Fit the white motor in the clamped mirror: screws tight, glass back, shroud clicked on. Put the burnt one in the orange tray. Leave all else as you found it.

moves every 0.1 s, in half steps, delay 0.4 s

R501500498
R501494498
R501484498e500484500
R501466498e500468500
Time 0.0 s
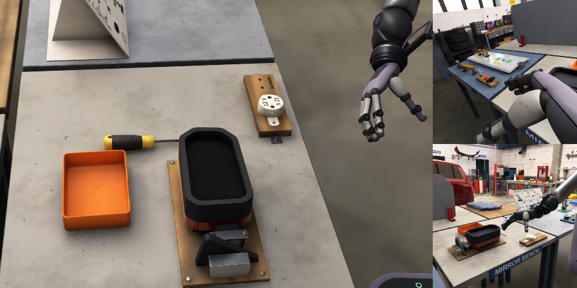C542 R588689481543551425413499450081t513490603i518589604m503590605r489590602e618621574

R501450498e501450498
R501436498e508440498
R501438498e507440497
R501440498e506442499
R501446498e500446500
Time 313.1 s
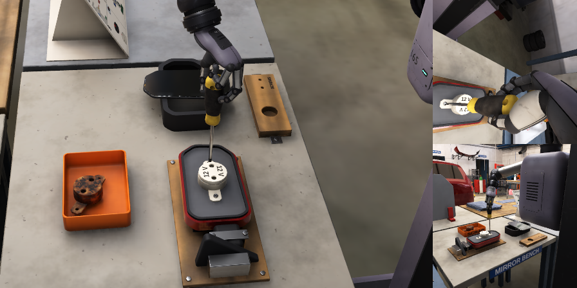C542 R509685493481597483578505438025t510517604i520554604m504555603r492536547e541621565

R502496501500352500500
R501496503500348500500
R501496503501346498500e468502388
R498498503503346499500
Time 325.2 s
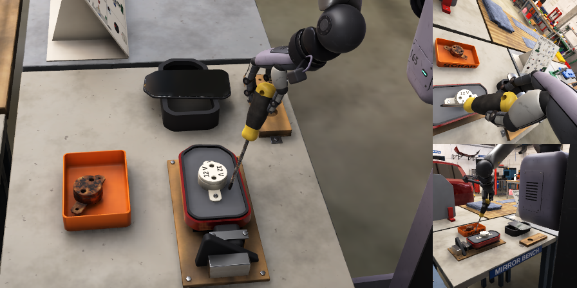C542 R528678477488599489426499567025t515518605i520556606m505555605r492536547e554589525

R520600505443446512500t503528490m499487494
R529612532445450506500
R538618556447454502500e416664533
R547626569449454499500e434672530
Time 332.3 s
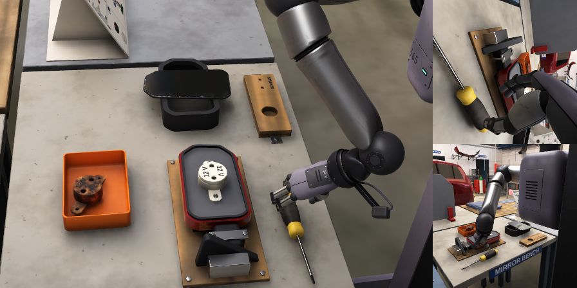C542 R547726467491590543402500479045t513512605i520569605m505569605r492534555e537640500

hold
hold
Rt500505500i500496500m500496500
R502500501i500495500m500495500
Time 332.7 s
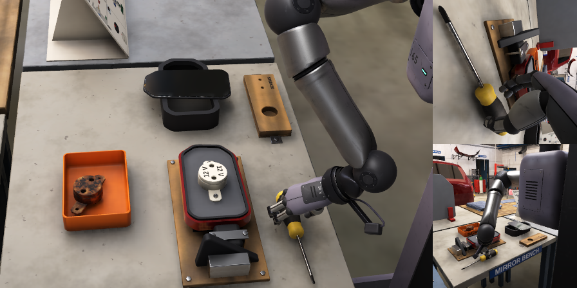C542 R547736468492590543402500481045t513510605i520568606m506568605r492534556e538647499

Rt500505500i500495500m500495500
Rt500505500i500494500m500495500
Rt500504500i500494500m500495500
Rt500504500i500494500m500495500
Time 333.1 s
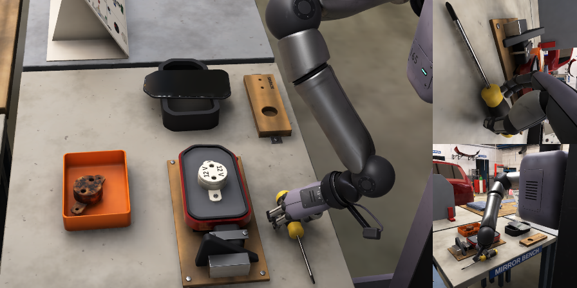C542 R547738468491590543402500481045t512511605i520568606m506568605r492534556e538648498

Rt500504500i500494500m500495500
Rt500505500i500494500m500495500
Rt500501500i500498500m500499500
Rt501512497i499494498m500496498r500500499
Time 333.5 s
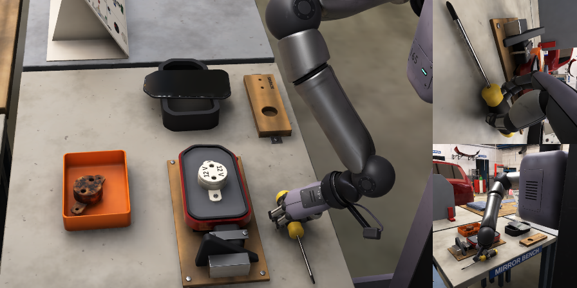C542 R547738468491590543402500481031t513517605i520560606m505561605r492534556e538648498

Rt502523493i498490496m499491496r500500497
Rt503530489i498486495m499487495
Rt503528490
Ri498485495m500486495r500500498
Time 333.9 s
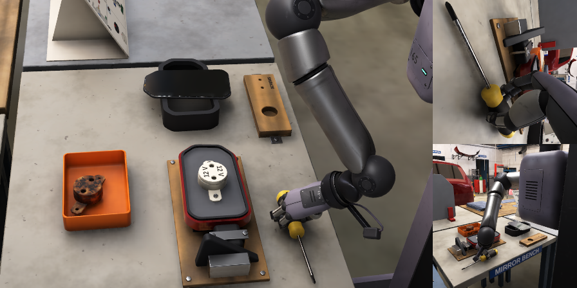C542 R547738468491590543402500481026t513518605i520556606m506557606r492534556e538648498

Rr500500498
Rr500500498
hold
Rt502528490r500500498
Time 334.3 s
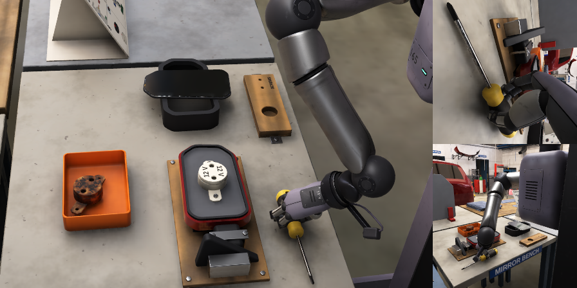C542 R547738468492590543402500481023t513521604i520556605m505557605r492534553e538648498

hold
R501494498
R501484498r500501498
R501464498
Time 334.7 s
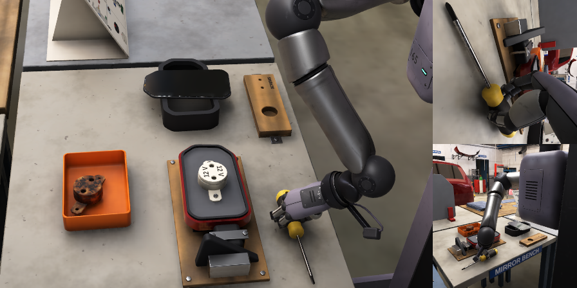C542 R547738468491590543402500481023t513520604i520556605m506557605r492534551e538648498

R503442499
R501424498
R503414499r500501499e488450523
R500424500e492458521
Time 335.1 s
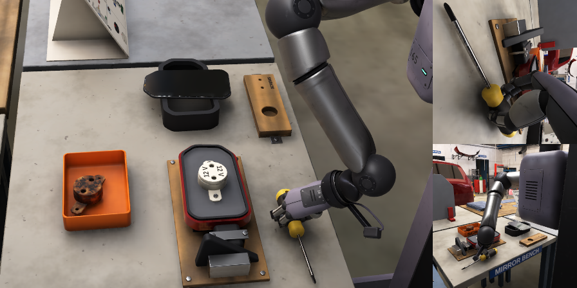C542 R547737468492590543402500481023t513520604i520555605m506557605r492534548e538648498

R502452501
hold
hold
hold
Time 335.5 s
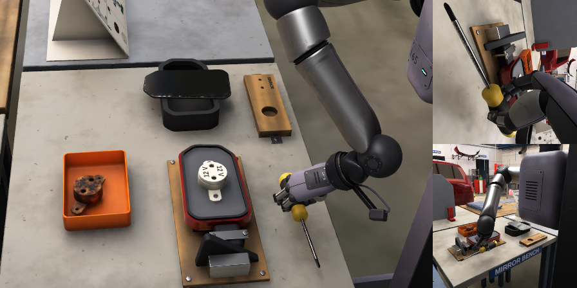C542 R547725468492590543402500481023t512520604i520555605m506557605r492535547e537640501

R501498498
R496494502500498500500
R469476521500488500500
R436456543500474500500
R407450563500458500500
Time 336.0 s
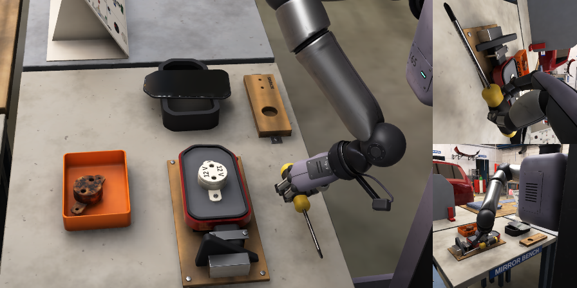C542 R547721468491590543402500481023t512520604i520555605m506557605r492536547e536637503

R396458574500446500500
R392476577500438500500
R393490578500434500500
R395498576500430500500
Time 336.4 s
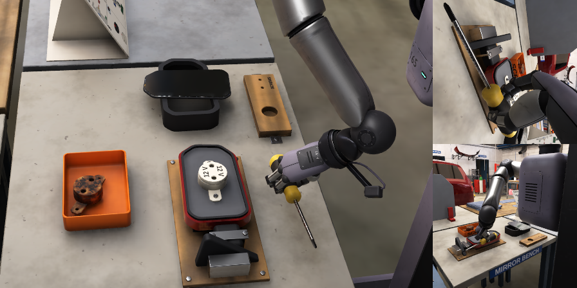C542 R541716472488590542404500473023t512520604i520555605m506557605r492536547e534633507

R395500576500430500500
R395502576500430500500
R393502578500430500500
R393502578500428500500
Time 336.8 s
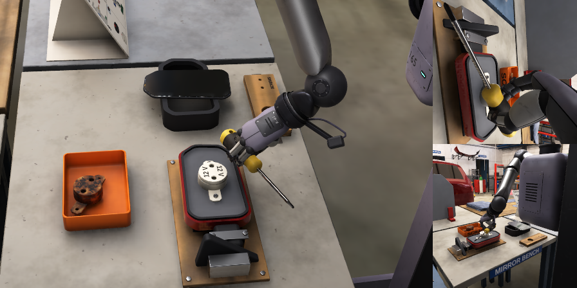C542 R522713485474590535419500441023t512520604i520555605m506557605r492536547e533620530

R392502577500428500500
R392504577502428501500
R392506577502430501500
R393518578502430501500
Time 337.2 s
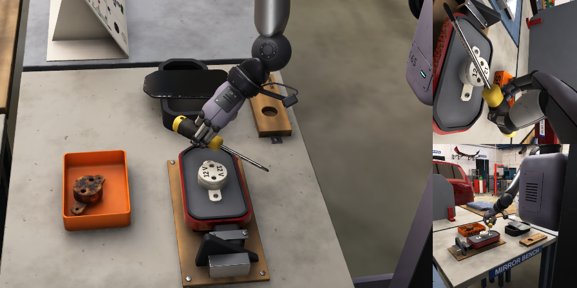C542 R503713497462590522449500414023t512520604i520555605m506557605r492536547e538615553

R400534575501436498500e485608524
R427562561500452500500e476606497
R456584537500472500500
R483592513
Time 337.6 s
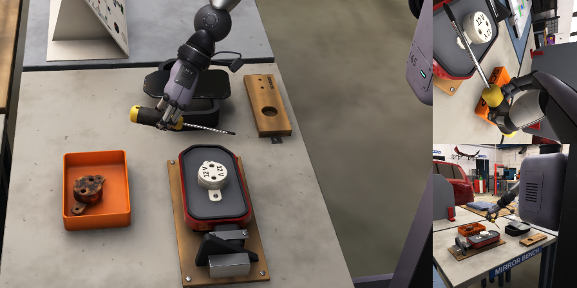C542 R484714510456590505489500401023t512520604i520555605m506557605r492536547e542621567

R496586502
R500568500
R503552499500500500500t503521493i499489497m499489496
R501530498t501507499i500496499m500496499
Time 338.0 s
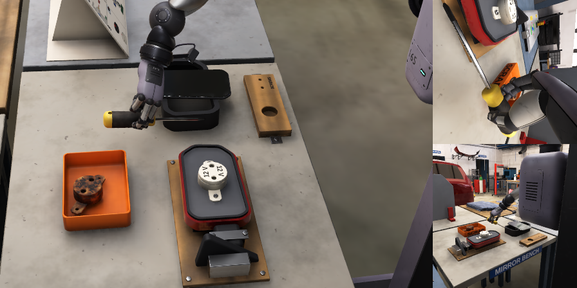C542 R472725519457590493515500401023t512520604i520555605m506557605r492536547e540638569

Rt500499500i500501500m500501500
Rt499498500i499502500m500502500
Rt499498500i499503500m500503500
Rt500497500i500504500m500504500
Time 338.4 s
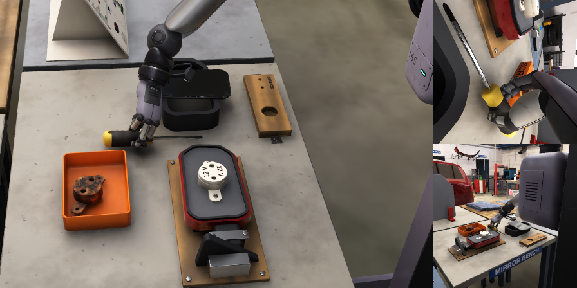C542 R472737519457590493516500401023t513520604i520556606m506557605r492536547e538649566

Rt500491500i500511500m500510500r500499504
Rt500492500m500508500
Rt500495500r500500505
Rr500499505
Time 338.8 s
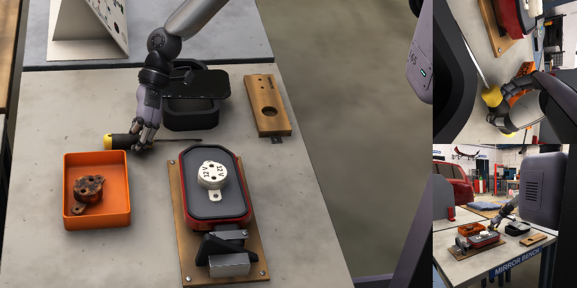C542 R472738519457590493516500401029t512517605i519558606m506560605r492536547e538650565

Rm499501500r500499504
Rr500499503
hold
hold
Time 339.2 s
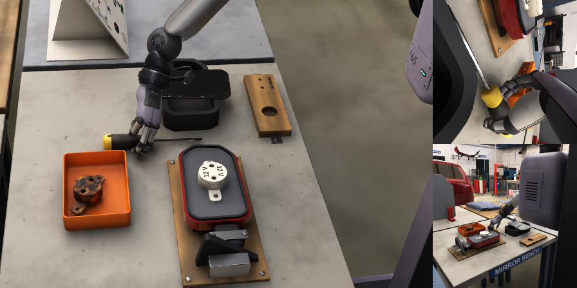C542 R472738519457590493516500401046t512510605i519568606m506568605r492535552e538650565

hold
hold
R504496498
hold
hold
R501498498
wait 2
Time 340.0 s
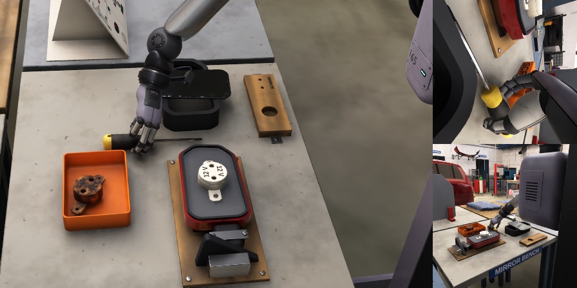C542 R472738519457590493516500401047t512509605i519569606m505569605r492534555e538650565

hold
R501464498
R503428499
R508400510502500492500
R516396519503502483500
R521408534506506471500
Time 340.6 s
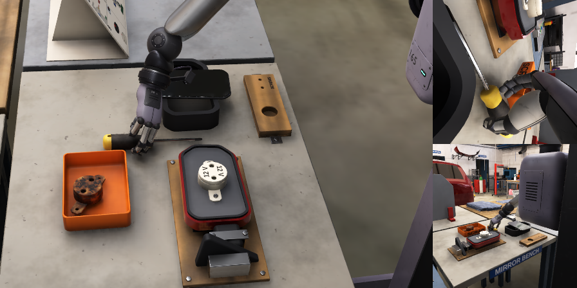C542 R472738519457590493516500401047t512509605i519569606m505569605r492534555e538650565

R524426541508508465500
R520452533506506471500
hold
hold
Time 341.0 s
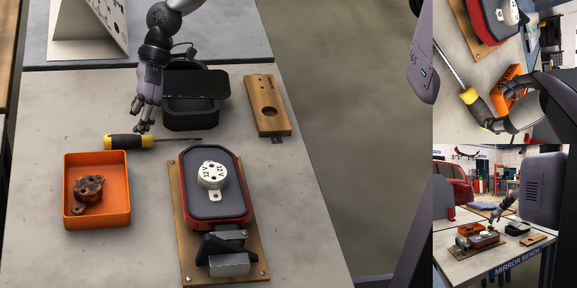C542 R473723521462592494516500401047t512509605i519569606m505569605r492534555e539639568

hold
hold
hold
Rt500496500i500507499m500503500r500500501
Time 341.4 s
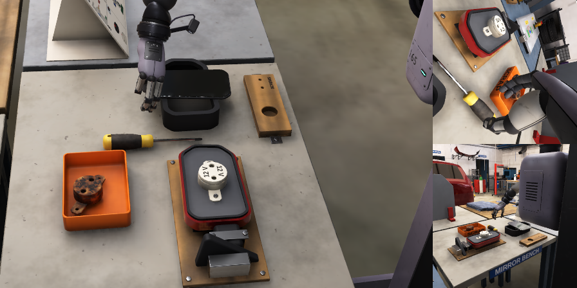C542 R477715526476597498512501401047t512509605i519569606m505569605r492534555e540631569

Rt500482499i500521496m500514499r499501513
Rt499469492i499533489m499524495r498521536
Rt499467486i498530487m499531489r498553539
Rt499476486i498522487m499528487r499575517
Rt501488491i499511493m499518490
Rt501495495m499509495
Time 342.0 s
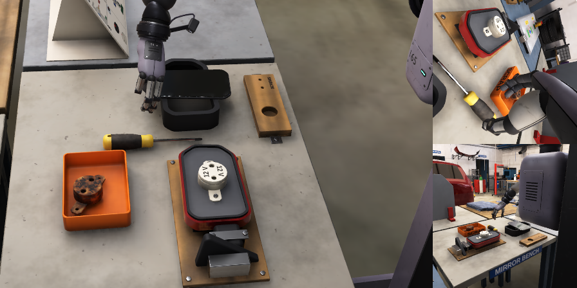C542 R477715526476597498512501401058t512504605i520577605m505573605r491533559e540631568

Rr500509494
R506498506501500498500
R527496540502502489500m500501499
R553492582505506477500
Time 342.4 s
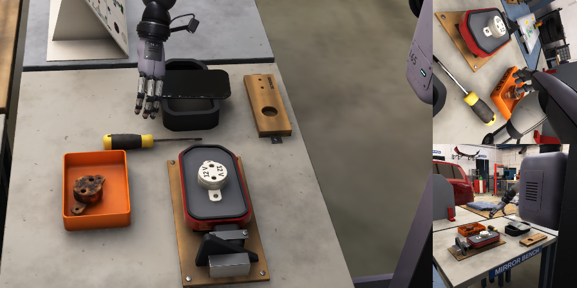C542 R477715526476597498512501401081t512471591i518609590m504607593r490602593e540631568

R571490614506508468500
R580488626508508465500
R580490629508508465500
R575490622508508465500
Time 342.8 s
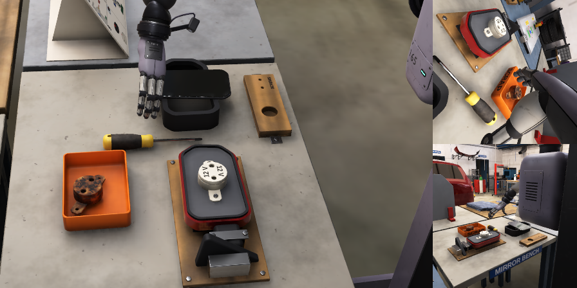C542 R478715528477597498512501401081t513469589i518610590m503610591r490611587e541630569

R555494586
R531496545504502486500
hold
hold
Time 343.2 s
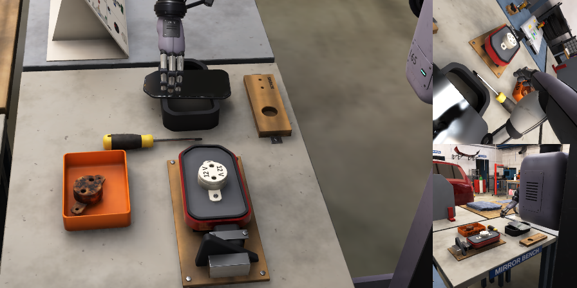C542 R490714548495600502508502400081t513469589i518610590m503611591r490611587e548628578

hold
R500530500t500503503i500495504m500496504r500496504
R500560500t500502502i500498502m500499501r500495504
R500582500t500504503i500497502m500498501
